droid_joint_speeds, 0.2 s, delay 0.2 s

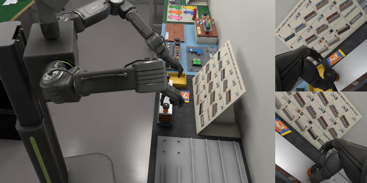R joints 109 26 -128 115 56 -69 118, 505 -99 114, -1 0 -100, 96 -29 0, 64, tips 11 -2 104, 20 76 105, 6 75 106, -9 34 55, -18 33 50. L joints 102 37 -121 102 58 -43 66, 572 120 113, -1 0 -100, -96 30 1, 63, tips 13 0 104, 20 -75 106, 5 -75 105, -9 -34 56, -18 -33 50. Torso joints 695. Base. Camera 205 -932 899, 14 76 -63, 98 -18 -1

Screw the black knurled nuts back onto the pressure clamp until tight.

[0.02, 0.12, -0.06, -0.03, -0.03, 0.09, -0.10, 0.35, 0.004, 0.016, 0.001, 0.000, 0.000, 0.000, 0.000, 0.000, 0.000, 0.000, 0.000, 0.000, 0.000, 0.000, 0.000, -0.03, -0.10, 0.03, -0.22, 0.14, 0.05, -0.16, 0.28, -0.003, -0.012, 0.002, 0.000, 0.000, 0.000, 0.000, 0.000, 0.000, 0.000, 0.000, 0.000, 0.000, 0.000, 0.000, 0.002, 0.000, 0.000, 0.00]
